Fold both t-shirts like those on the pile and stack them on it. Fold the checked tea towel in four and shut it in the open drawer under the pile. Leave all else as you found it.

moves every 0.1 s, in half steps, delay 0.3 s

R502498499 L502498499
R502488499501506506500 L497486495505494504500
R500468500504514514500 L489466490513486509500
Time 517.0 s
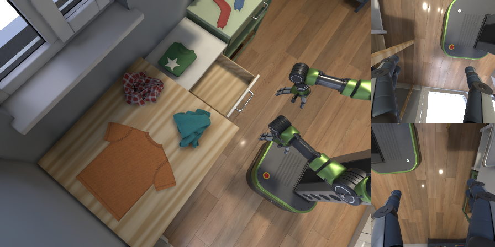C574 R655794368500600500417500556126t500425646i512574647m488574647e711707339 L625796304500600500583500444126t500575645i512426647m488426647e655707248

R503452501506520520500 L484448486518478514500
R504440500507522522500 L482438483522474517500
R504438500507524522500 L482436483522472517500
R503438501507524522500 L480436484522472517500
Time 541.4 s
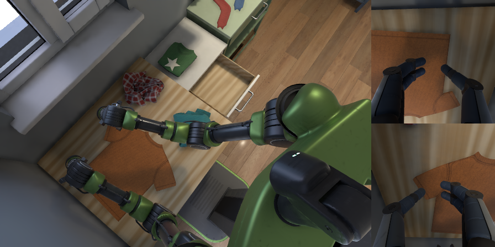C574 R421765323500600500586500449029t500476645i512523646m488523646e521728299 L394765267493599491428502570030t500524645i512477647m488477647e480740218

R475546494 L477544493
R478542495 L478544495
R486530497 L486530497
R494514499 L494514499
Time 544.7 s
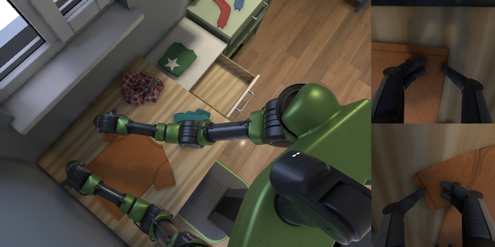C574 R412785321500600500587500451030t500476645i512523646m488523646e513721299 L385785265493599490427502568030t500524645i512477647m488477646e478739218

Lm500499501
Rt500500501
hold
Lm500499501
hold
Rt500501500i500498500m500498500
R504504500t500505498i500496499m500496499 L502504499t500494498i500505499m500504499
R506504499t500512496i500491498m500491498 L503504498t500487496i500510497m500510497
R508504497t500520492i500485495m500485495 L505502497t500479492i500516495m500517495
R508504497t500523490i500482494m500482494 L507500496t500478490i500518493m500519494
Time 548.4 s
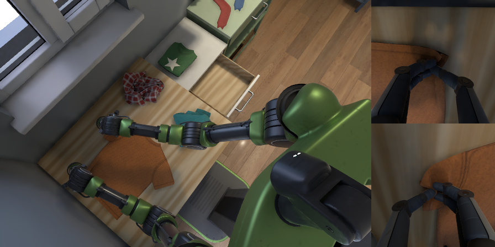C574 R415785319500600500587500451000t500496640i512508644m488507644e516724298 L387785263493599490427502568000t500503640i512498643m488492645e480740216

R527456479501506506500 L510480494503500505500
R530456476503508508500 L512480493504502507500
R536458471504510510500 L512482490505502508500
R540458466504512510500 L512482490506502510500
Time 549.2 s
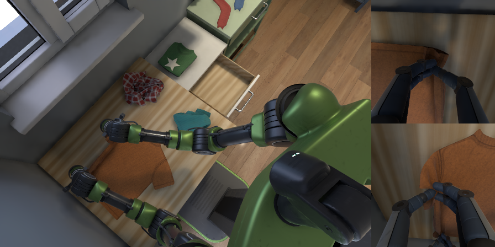C574 R422772313493600503583508445000t500496640i512508644m488507644e527732293 L389780261487599494427494569000t500502640i512498643m488492645e486742213

R554492454506516513500 L519494486508502514500
R553498453506516513500 L519496486508502514500
R553506453506516513500 L518498487508502514500
R552514455506514513500 L518502487509502511500
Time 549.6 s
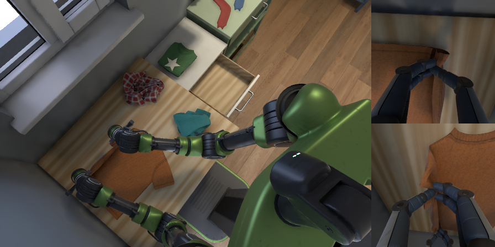C574 R431766304485599508577517438000t500496640i512508644m488507644e537737289 L392778258480598500429486569000t500502640i512498643m488492645e492743209

R547522459506512513500 L516504488508502509500
R545528462505512511500 L514506489508502509500
R540532466504510510500 L514510489506502510500
R536536471503510508500 L512512490505500508500
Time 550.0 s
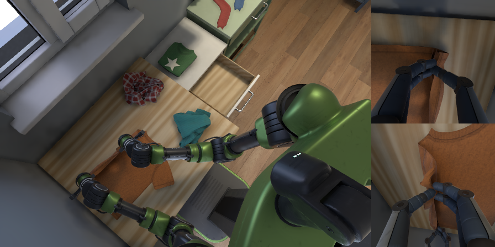C574 R440767296478597513569525432000t500496640i512508644m488507644e547741286 L395778256473596506431477569000t500502640i512498643m488492645e500744206

R531536474503508508500 L511512491504500507500
R527538479501508506500 L510512494504500507500
R523538483503506505500 L508512495503502505500
R518536487502504503500 L507512496
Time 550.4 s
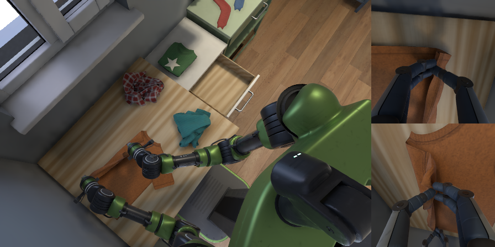C574 R447772290473595518562531428000t500496640i512508644m488507644e556743285 L397779254468594510433470568000t500502640i512498643m488492645e505745203

R512532490502502503500 L505510497502500503500
R509528492 L505510497
R506518494 L504506500501500502500
hold
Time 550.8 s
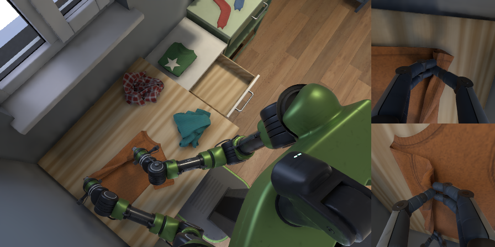C574 R451779287470593520558535426000t500496640i512508644m488507644e560743286 L398782253465593512435467568000t500502640i512498643m488492645e509745202

hold
R503498501
hold
L502498499499500498500m500517492
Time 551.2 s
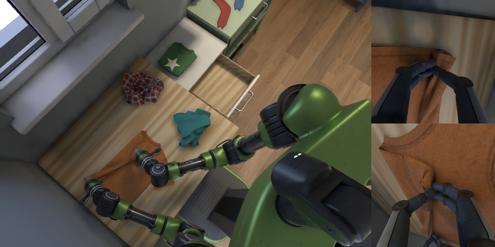C574 R452783286470593521558535426000t500496640i512508644m488507644e561744286 L398783253464592513435465568000t500502640i512498643m488492645e510745201

R503498498496500493500t500507496i500492496m500493496 L503496498496500493500t500494497i500503498m500510496
R505498497490500488500t500492502i500505500m500505500 L504494495492500486500t500509503i500490502m500496500
R504496495486498481500t500481505i500514502m500514502 L506494494486500481500t500520505i500482503m500486501
R506496494486498478500t500478505i500516502m500516502 L507496493485500479500t500523505i500482503m500484501
R506496494486498478500t500484504m500513502 L508496495485500479500t500516503i500486502
R507496496486498478500t500493501i500506501m500506501 L508496495485500479500t500507501m500494501
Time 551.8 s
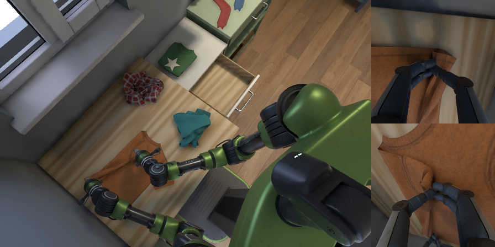C574 R452783285473594519559532426000t500496640i512508644m488508644e560743285 L399783253468594511434469569000t500503641i512496644m488492645e508745202

R507496496485498479500t500499500 L507494496483500480500
R506496494483498477500 L506494494482500478500
R506496494486498478500 L507494496483500477500
R506496494486496478500 L506494494485500479500
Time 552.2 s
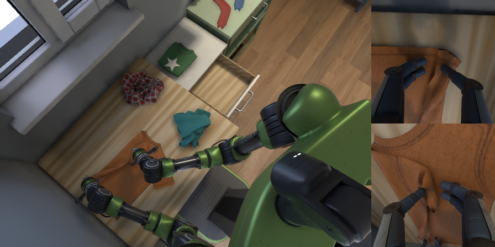C574 R453783284485598510563517424030t500475646i512523646m488523646e556743285 L400783251480598502431484571029t500524645i512479646m488477646e502745204

R507494496486496478500 L507496493485500479500
R508496495485498479500 L507494493486500481500
R511496491 L512496493489500486500
R514500489496500493500 L516498488
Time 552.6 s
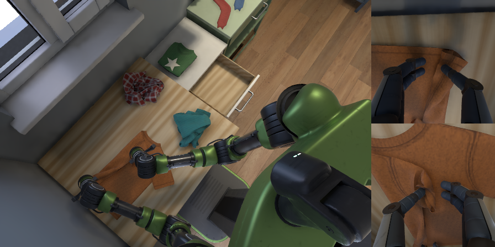C574 R454782283498600501565502424030t500476645i512523647m488523647e550741285 L401782250493599492430501572030t500524646i512477647m488477647e495744208

R518500487 L519500486
R519500486 L519500486
R519498486 L519500486
R518500484 L519500486
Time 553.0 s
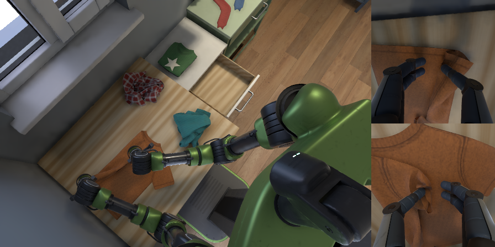C574 R455782281508600494566490425030t500476645i512523647m488523647e547740285 L402782248502599484431512571030t500524646i512477647m488477647e491743209

R518500484 L519500486
R518500484 L519500486
R519500486 L519500486
R519500486 L517498485
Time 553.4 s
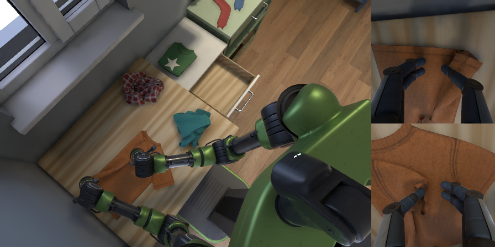C574 R458782279508600494566490425030t500476645i512523647m488523647e549741285 L406782246502599484431512571030t500524646i512477647m488477647e494744208

R519500486 L517498485
R518500487 L519500486
R517500485 L519500486
R517500485 L518500487
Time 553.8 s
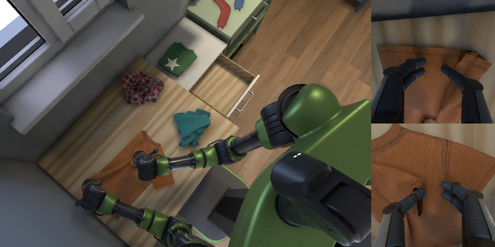C574 R461782276508600494566491425030t500476645i512523647m488523647e551742284 L408782243501599484431512571030t500524646i512477647m488477647e498744206

R512500490 L512500490
hold
R504500500
hold
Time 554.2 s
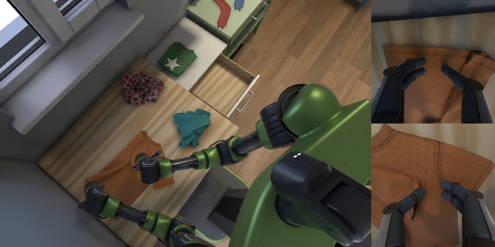C574 R464782273508600494566491425030t500476645i512523647m488523647e553742284 L411782240501599484431512571030t500524646i512477647m488477647e501744205

hold
hold
R506480499 L509478499
R511460495 L513460499
R514444496 L518444498
